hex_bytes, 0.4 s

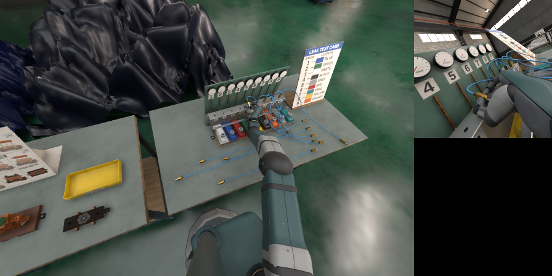R 270 684 654, -44 23 87, 85 -19 49, 0, tips 21 38 106, 18 62 107, 6 45 63. Base. Head 70 60. Camera 1566, 0 87 50, 100 0 0

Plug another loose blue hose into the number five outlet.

8A782880D8487F1912FFF800800800800800800800800800800800800800800
